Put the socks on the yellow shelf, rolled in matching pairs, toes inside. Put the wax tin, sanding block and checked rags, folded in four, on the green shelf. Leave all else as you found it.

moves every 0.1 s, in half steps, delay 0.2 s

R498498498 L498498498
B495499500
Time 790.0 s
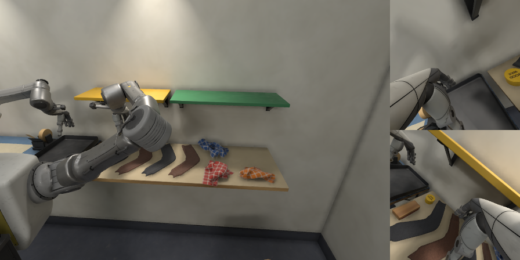C525 R413604469500600500489500599104t509490633i525612635m507613635r489613631e468557374 L323619503500600500511500401104t509510633i525388635m506387635r489387631e240576464

B483497500
B467493500
B455491500
B451490499
B455491499
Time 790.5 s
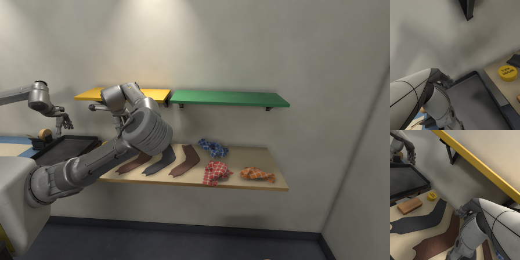C525 R417604458500600499489501599104t509490633i525612635m507613635r489613631e472557362 L326619492500600500511500401104t509510633i525388635m506387635r489387631e244576452

B466493500
B483497500
B495496498
B500488495
B498475492
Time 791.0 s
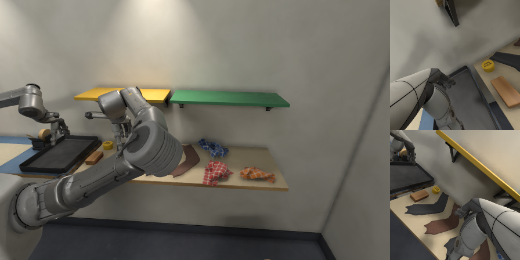C525 R422604443500600500489500599104t509490633i525612635m507613635r489613631e477557348 L332619477500600500511500401104t509510633i525388635m506387635r489387631e249576438

B496463488
B494454485
B493446482
B492440480
B491437478
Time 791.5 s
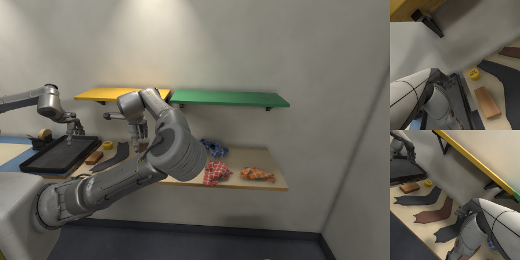C525 R447604439500600500494500600104t509490633i525612635m507613635r489613631e497557341 L359619477500600500506500400104t509510633i525388635m506387635r489387631e274576442

B491436478
B492436478
B493440480
B493446481
B494454484
